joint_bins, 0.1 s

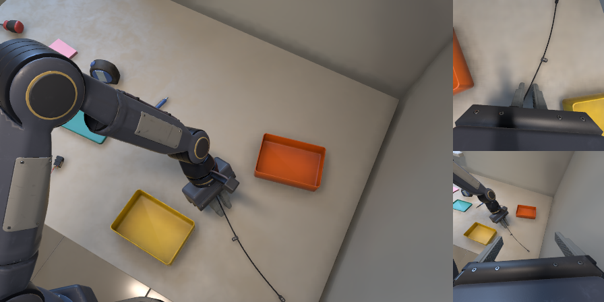R joints -32 18 -2 102 26 30 111, 466 73 351, 36 70 -62, 93 -32 17, 110. L joints 41 37 7 104 13 29 75, 442 346 15, 26 -37 -89, -83 -56 0, 16. Torso joints 496. Camera 379 118 852, 11 40 -91, 98 -21 3

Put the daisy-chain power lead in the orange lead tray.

128 128 128 128 128 128 128 255 128 128 128 128 128 128 128 14 128
